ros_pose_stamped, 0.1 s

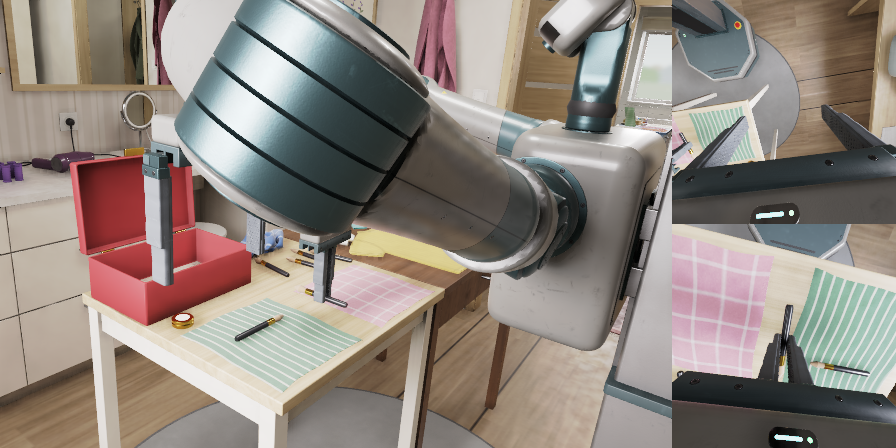R 500 20 49, 0 0 -100, -6 100 0, 12. L 337 467 304, 1 0 -100, 1 100 0, 128. Base. Camera -111 859 534, 55 -78 -30, -80 -59 7
right_pose: {position: {x: 0.5001, y: 0.0204, z: 0.0493}, orientation: {x: -0.032, y: 0.999, z: 0.000, w: 0.002}}
right_gripper: {position: 0.0118}
left_pose: {position: {x: 0.3374, y: 0.4674, z: 0.3035}, orientation: {x: 0.005, y: 1.000, z: 0.002, w: 0.003}}
left_gripper: {position: 0.1280}
base: {forward: 0.0000, left: 0.0000, turn_left: 0.000}

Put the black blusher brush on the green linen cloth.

right_pose: {position: {x: 0.5024, y: 0.0366, z: 0.0548}, orientation: {x: 0.064, y: 0.998, z: -0.001, w: 0.002}}
right_gripper: {position: 0.0000}
left_pose: {position: {x: 0.3377, y: 0.4675, z: 0.3032}, orientation: {x: 0.005, y: 1.000, z: 0.002, w: 0.003}}
base: {forward: -0.0001, left: 0.0000, turn_left: 0.000}
